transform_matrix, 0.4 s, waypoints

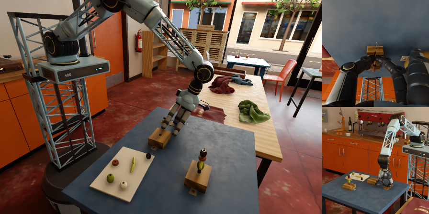R 772 149 30, -30 -10 -95, 17 -98 5, 0, tips 0 -12 176, 30 105 172, 0 9 178, -30 106 171. Camera 1098 -504 472, -49 74 -46, 82 57 6
matrix: 0.939 0.171 -0.299 0.772 0.149 -0.984 -0.098 0.149 -0.311 0.047 -0.949 0.030; gripper: 0.000; thumb: 0.000 -0.012 0.176; index: 0.030 0.105 0.172; middle: 0.000 0.009 0.178; ring: -0.030 0.106 0.171

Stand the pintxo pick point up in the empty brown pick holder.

matrix: 0.939 0.168 -0.299 0.771 0.148 -0.985 -0.088 0.149 -0.309 0.039 -0.950 0.045; thumb: 0.000 -0.007 0.174; index: 0.030 0.111 0.168; middle: 0.000 0.001 0.175; ring: -0.030 0.102 0.173
